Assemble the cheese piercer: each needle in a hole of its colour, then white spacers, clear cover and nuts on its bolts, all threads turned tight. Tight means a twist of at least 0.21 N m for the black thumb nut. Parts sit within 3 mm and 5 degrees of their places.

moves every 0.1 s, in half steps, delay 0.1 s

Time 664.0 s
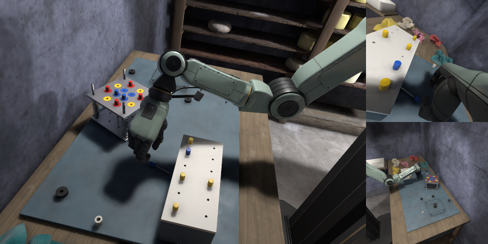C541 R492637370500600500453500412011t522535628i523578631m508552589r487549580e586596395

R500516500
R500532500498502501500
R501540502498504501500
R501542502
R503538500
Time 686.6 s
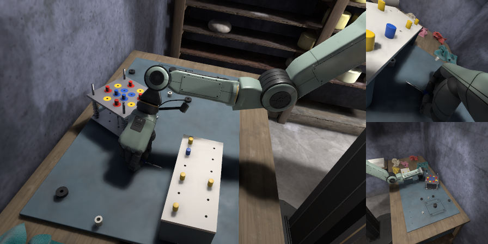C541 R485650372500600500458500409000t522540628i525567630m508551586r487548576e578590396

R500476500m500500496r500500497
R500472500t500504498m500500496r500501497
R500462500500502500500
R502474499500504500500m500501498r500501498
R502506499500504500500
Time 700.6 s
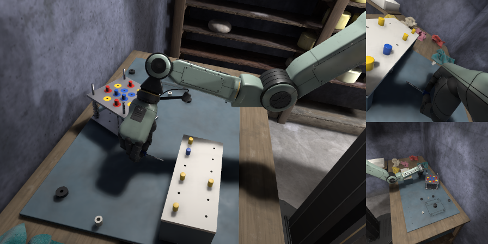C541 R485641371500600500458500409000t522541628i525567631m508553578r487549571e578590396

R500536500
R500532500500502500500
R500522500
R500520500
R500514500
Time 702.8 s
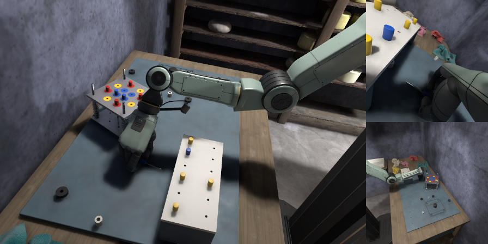C541 R485651371500600500455500411011t522535628i523577630m508553587r487549577e580591396

hold
Rm500500501
R500498500
R500490500
R500478500
R500466500
R500456500
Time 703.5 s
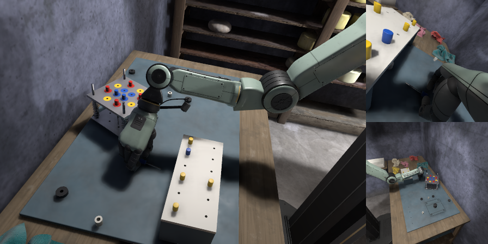C541 R485648371500600500455500411010t522536628i523577630m508553589r487549579e580591396

R500454500
R500458500
R500472500
R500488500
hold
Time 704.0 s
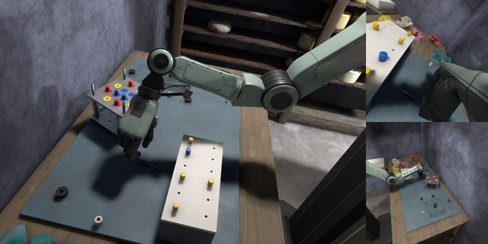C541 R485637371500600500455500411010t522536628i523578630m508553589r487549579e579591396

hold
R501516502t500499500i500501500
R501532502
R501542502500498500500
R500542503
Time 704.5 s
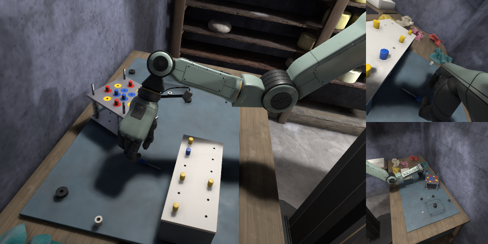C541 R485640372500600500455500411011t522535628i523578630m508553589r487549579e579591396

R500536503
R501530502
R500524500
R500518500
hold
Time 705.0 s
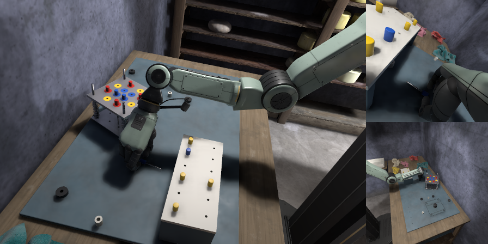C541 R485650372500600500456500410011t522535628i523578630m508553589r487549579e579591396

hold
R502500499
hold
Rt500501500i500498500
Rt500505500i500495500
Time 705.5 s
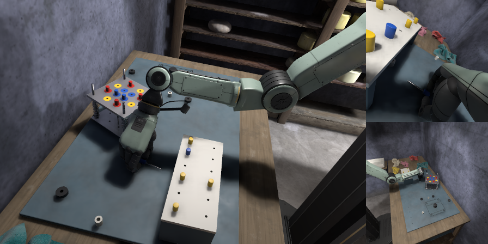C541 R485651372500600500456500410011t522535628i523578630m508553589r487549579e580591396

hold
Ri500495500
Ri500495500
Ri501495500
Rt500501500i501495500
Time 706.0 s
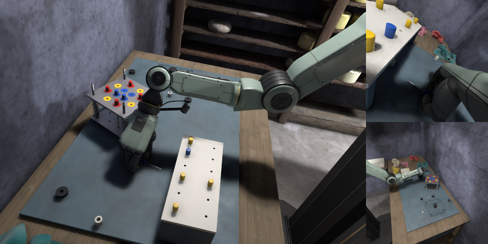C541 R485651372500600500456500410003t522540628i524572631m508553589r487549579e579591396

Rt500503500i500495500
Rt500499500i500499500
Rt500501499i500498498m500500499r500500499
R500500500t501503498i501497497m500500496r500500496
R500490500
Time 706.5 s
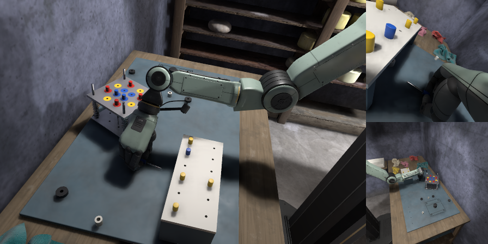C541 R485651372500600500456500410001t522540629i524568631m508553589r487549579e579591396

R500480500t501504499i501497499m500500496r500500496
R500476500m500500496r500500497
R500474500i500497499m500500496r500500497
R500464500i500496499m500500496r500501497
R500464500t500504499m500500496r500501497
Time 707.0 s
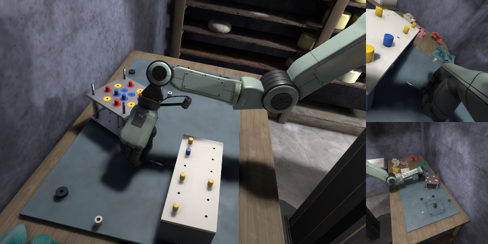C541 R485646372500600500456500410000t522541628i525567630m508553582r487549573e580591396

R499490498
R499520496500502500500m500501498r499501498
R500534497
R500532500
R500526500
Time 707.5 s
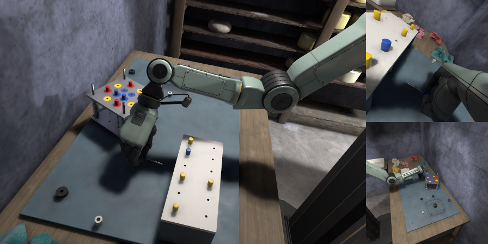C541 R485646371500600500455500411000t522541629i525567631m508554578r486551569e580591396

R500522500
R500512500
hold
hold
Rt501503499i501497499
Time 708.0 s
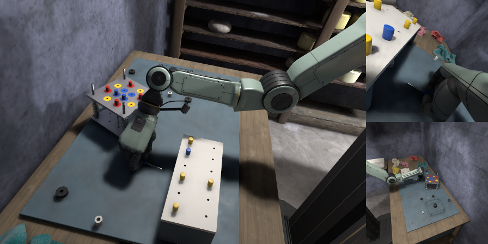C541 R485651371500600500455500411000t522541629i525567631m508554578r486551569e580591396

Rt500501500i500499500
Rt500499500i500501500
hold
Ri500501499
Rt500499500
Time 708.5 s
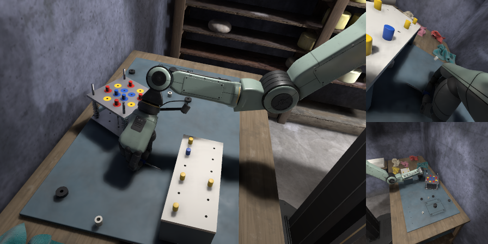C541 R485650371500600500455500411002t522540629i525568631m508554578r486551569e580591396

Rt500497500i499503500
Rt500493500i499508500m500499503r500499503
Rt500495500m500499507r500499506
Rt500498500m500499509r500499507
Rt501501500m500500507r501499506
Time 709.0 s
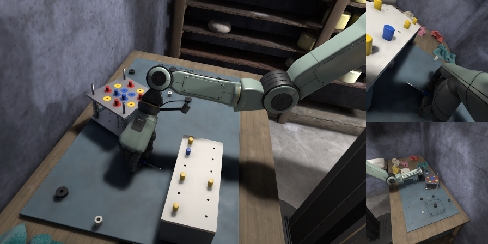C541 R485650371500600500455500411011t522534629i524576631m508553583r486549574e580591396

Rm500500504r501499504
Rt500501500m500500502r500499503
Rm500500502
Rr500500501
hold
R500498500
R500486500
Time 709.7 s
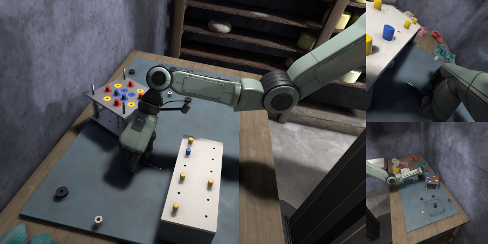C541 R485650371500600500455500411010t522536629i523577631m508552590r487548580e580591396

R500470500
R500458500
R500452500
R500456500
R500466500
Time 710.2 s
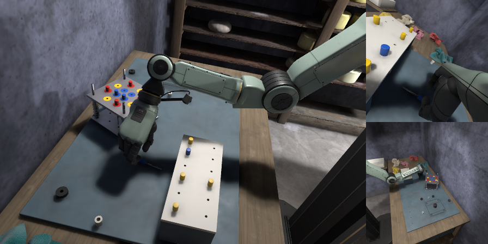C541 R485640371499600500455500411010t522536629i523577631m508552590r487548580e580591396

R500480500
hold
hold
hold
R500516500500498500500t500499500i500501500
R498532501500496500500
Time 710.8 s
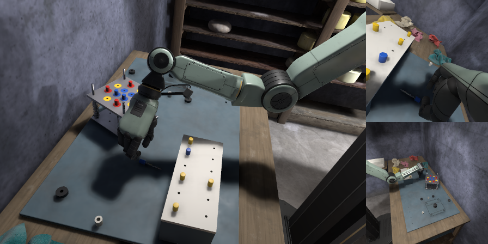C541 R485637371500600500455500411010t522536629i523577631m508552590r487548580e579591396

R500540503500494500500
R498542501500492500500
R500538500
R500532500
R500524500
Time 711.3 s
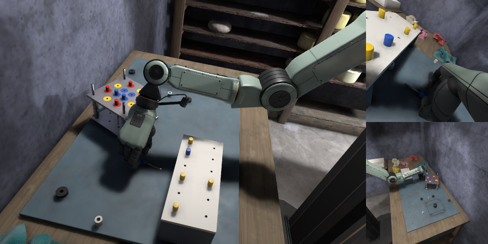C541 R485647372500600500460500408011t522535629i523578631m508552590r487548580e578590396

R500516500
R500508500
hold
hold
Rt500502500i500498500
Rt500505500i500495500
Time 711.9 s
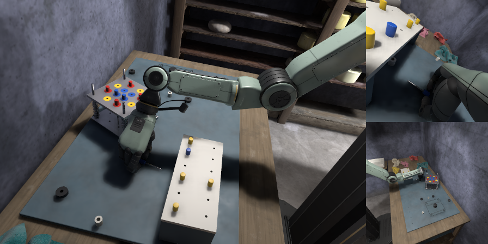C541 R485651372500600500460500408011t522535629i524578631m508552590r487548580e578590396

hold
Ri501495500
Ri501495500
Rt500501500i501495500
Rt500502500i500495500
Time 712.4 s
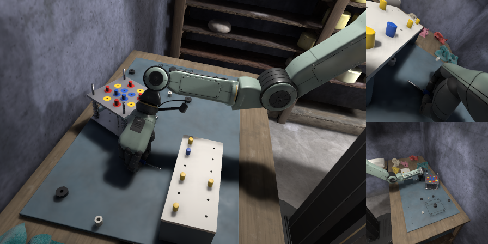C541 R485651372500600500460500408003t522540629i524571631m508552590r487548580e578590396

Rt500504500i500499500
Rt500501499i500499499m500500499
Rt501503498i501497498m500500496r500500497
R500498500t501502498r500500496
R500488500t501503498i501495498m500500496
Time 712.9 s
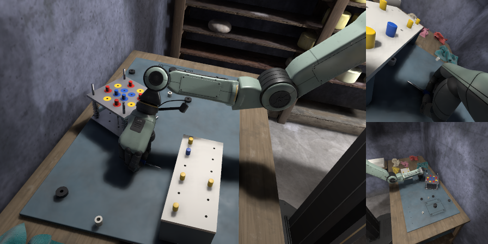C541 R485651372500600500460500408001t522541629i525569631m508553588r487548579e578590396

R500480500m500500496r500500496
R500476500m500500496
R500474500t500504499i500497499m500500496r500500497
R500464500500502500500m500500496r500501497
R502462499500504500500
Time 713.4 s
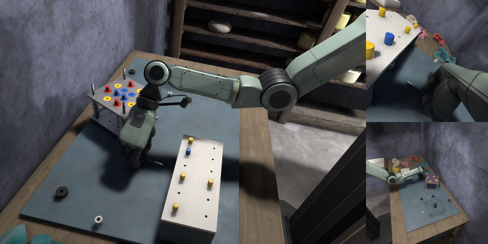C541 R485646372500600500460500409000t522541628i525568630m508553581r487548573e578590396

R502490499500506500500
R502522499499508498500m500501499r500501498
R502534499
R500532500
R500526500
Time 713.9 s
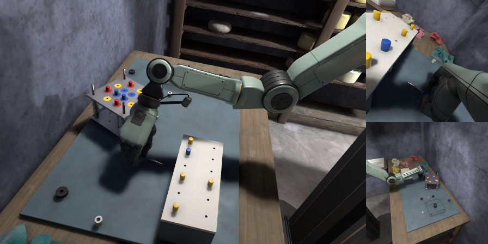C541 R485646371500600500455500411000t522541629i524568631m508553578r487550569e579591396

R500522500
R500512500
hold
hold
hold
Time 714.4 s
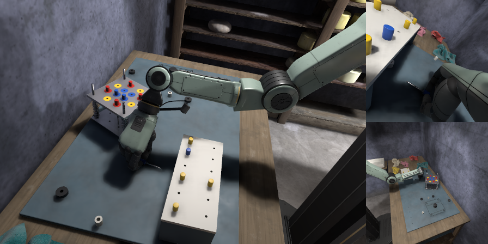C541 R485651371500600500455500411001t522541629i524568631m508554578r487550569e579591396

Rt501503499r500501500
Rt500501500i500499500r500501500
Rt500499500i500501500r500499500
Rr500499500
Rt500499500
Rt500499500i500501500
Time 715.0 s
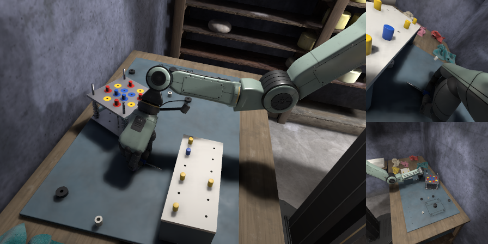C541 R485651371500600500455500411002t522540629i524569631m508554578r487550569e580591396

Rt500497500i499503500
Rt500494500i499508500m500499503r500499503
Rt500496500m500499507r500499506
Rt500499500m500499508r500499507
Rm500500507r500500506
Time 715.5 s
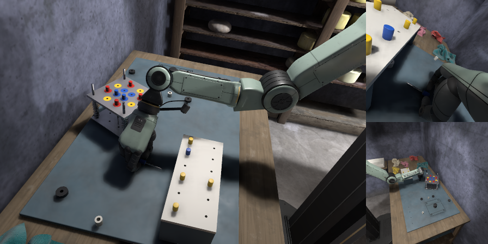C541 R485651371500600500455500411010t522535629i523576631m508552583r487549574e580591396

Rr500500504
Rm500500503
Rr500500502
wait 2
R500498500
R500486500
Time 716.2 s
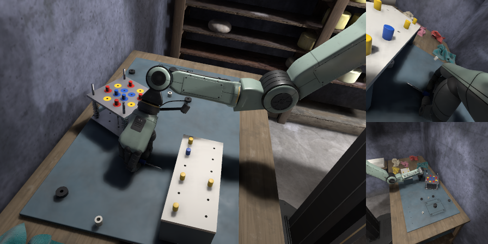C541 R485651371500600500455500411010t522536629i523577631m508552590r487549580e580591396

R500470500
R500458500
R502452499
R500456500
R500466500
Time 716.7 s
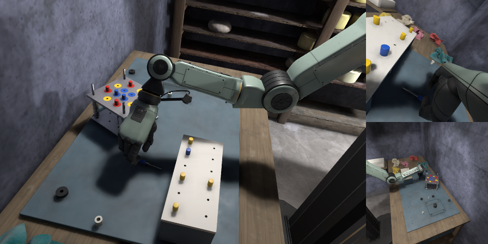C541 R485641371500600500455500411010t522536629i523577631m508552590r487549580e580591396

R500480500
hold
hold
hold
R498516501500496500500t501499500i500501500
R498532501500492500500
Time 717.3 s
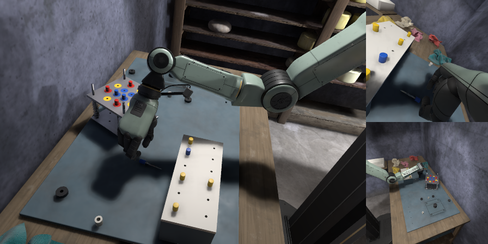C541 R485637371500600500455500411010t522536629i523577631m508552590r487549580e579591396

R498540501500490500500t500499500
R498540501500490500500
R498536501
R498532501501498502500
R500524500
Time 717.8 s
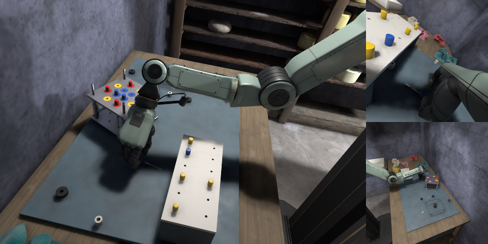C541 R484647372501600500462500408011t522535629i523578631m508552590r487549580e577589396

R502518499
hold
hold
hold
Rt500502500i500498500
Rt500505500i500495500
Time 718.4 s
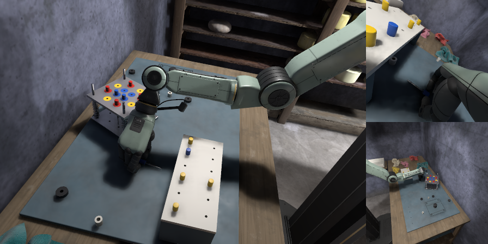C541 R484651372500600500462500407011t522535629i523578631m508552590r487549580e577589396

Ri500494500
Ri501494500
Ri501494500
Rt500501500i501494500
Rt500502500i501494500
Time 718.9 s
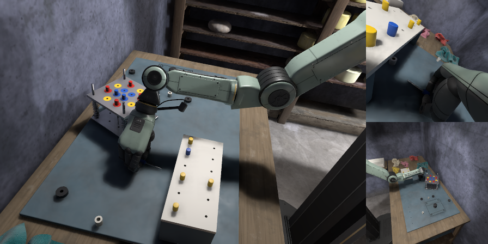C541 R484651372500600500462500407002t522540629i524570631m508552590r487549580e577589396

Rt500500499i500499499
Rt500502498i500498498m500500498r500500498
Rt500503498i500497497m500499496r500500496
Rt501504498i501496498
R500492500t501504499m500500496r500500496
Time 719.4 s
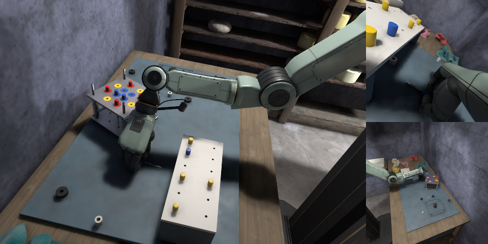C541 R484651372500600500462500407001t522540628i525567630m508552588r487549578e577589396

R500482500m500500496r500500497
R500478500m500500496r500500497
R500478500m500500496r500501497
R500472500
R500466500500502500500m500501497r500501497
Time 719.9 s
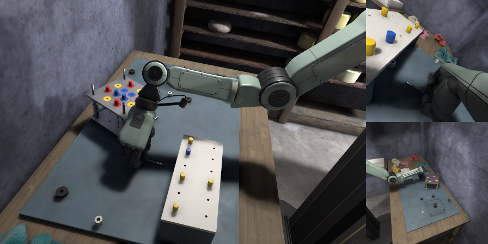C541 R484647372500600500462500407000t522540628i525567631m508552581r487549572e577589396

R502472499500508500500
R504488499499510498500
R502512499499508498500
R500532500500506500500
R502536499500504500500
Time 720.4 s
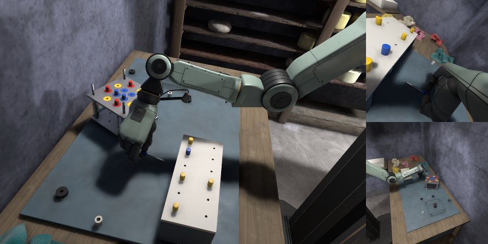C541 R485643371500600500457500410000t522540628i525567631m508553578r487550570e579591396

R500526500
R500520500
R500518500
R500512500
hold
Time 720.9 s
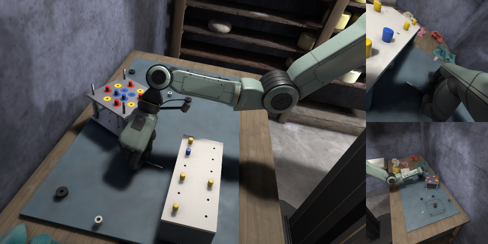C541 R485650371500600500455500411000t522540628i525567631m508553578r487550570e580591396

hold
hold
Rt500503499i500497499m500501500r500501500
Rt500501500i500499500m500501500r500501500
Rt500499500i500501500m500499500r500499500
